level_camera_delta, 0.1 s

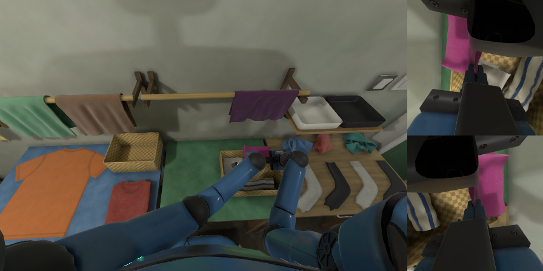R 337 758 428, -23 85 47, -4 -49 87, 7. L 255 758 424, 18 85 49, 4 49 -87, 9. Base. Head -3 52. Camera 1626, 0 78 62, 100 0 0

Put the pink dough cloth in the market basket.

R500505491496500499499 L500505491496500499498 B500500500
